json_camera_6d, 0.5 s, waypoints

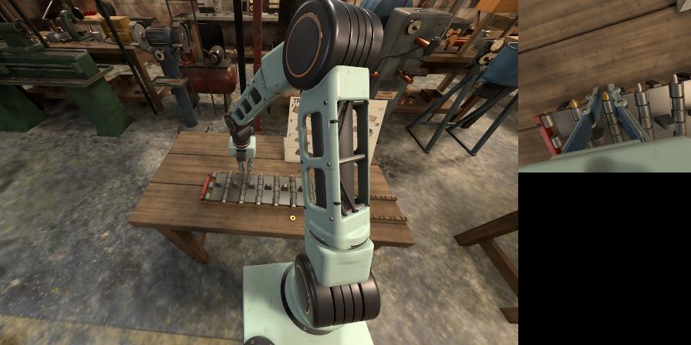R -60 -12 774, 1 55 84, 100 5 -5, 16. Base. Camera 641, 0 -64 -77
{"arm": {"position": [-0.060, -0.012, 0.774], "rotation": [0.074, -0.836, 0.544, 0.997, 0.054, -0.052], "gripper": 0.016}, "base": [0.000, 0.000, 0.000]}

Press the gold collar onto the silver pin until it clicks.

{"arm": {"position": [-0.060, -0.013, 0.774], "rotation": [0.082, -0.839, 0.538, 0.997, 0.061, -0.057], "gripper": 0.031}, "base": [0.000, 0.000, 0.000]}
